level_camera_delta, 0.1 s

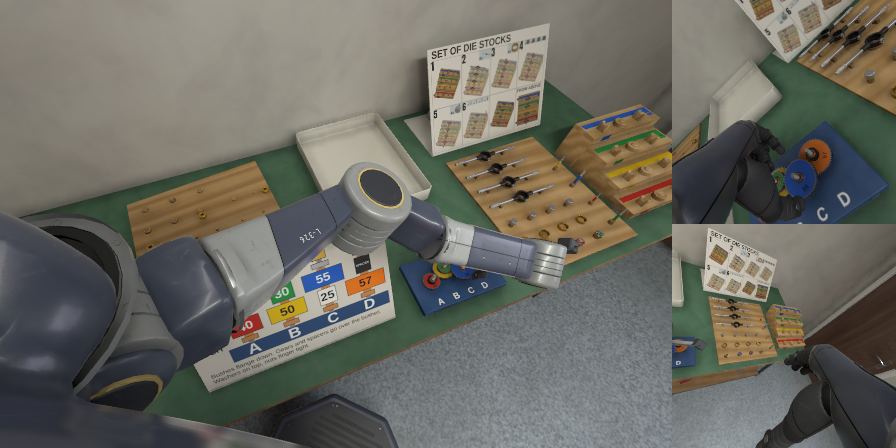R 525 287 134, 0 100 0, 40 0 92, 96, tips 15 -12 123, 21 106 124, 4 106 125, -13 107 122, -28 104 102. L 296 659 350, 0 100 0, 25 0 -97, 40, tips 15 -9 124, 15 -84 126, 6 -43 74, -10 -40 65, -21 -39 59. Base. Head 24 56. Camera 738, 0 83 56, 100 0 0

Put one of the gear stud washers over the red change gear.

R500500500500500500500 L501489500500500500499t500500500i500500500m500500500r500501501l500500499 B500500500
